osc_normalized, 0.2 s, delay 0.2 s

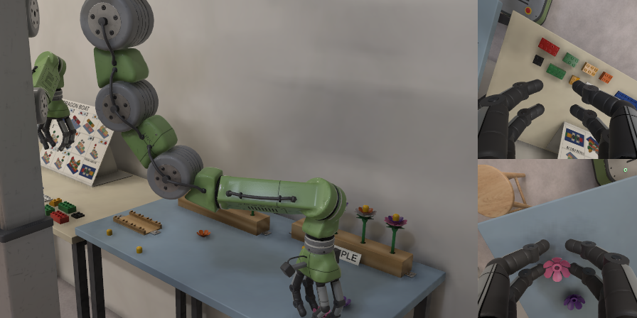R 247 -586 813, 0 0 -100, 31 95 0, 19, tips 18 -17 145, 18 18 145, -18 23 147, -18 -25 146. L 333 439 977, 0 0 -100, -38 93 0, 36, tips 18 26 147, 18 -26 147, -18 -25 147, -18 26 147. Base. Camera -650 -1084 1453, 75 59 -29, 62 -78 1

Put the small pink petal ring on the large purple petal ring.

[0.137, 0.251, 0.077, -0.008, 0.000, 0.082, 0.71, 0.000, 0.000, 0.000, 0.000, 0.000, 0.000, 0.000, 0.000, 0.000, 0.000, 0.000, 0.000, 0.000, 0.003, -0.001, 0.000, 0.000, 0.000, 0.42, 0.000, 0.000, 0.000, 0.000, 0.000, 0.000, 0.000, 0.000, 0.000, 0.000, 0.000, 0.000, 0.000, 0.000, 0.000]
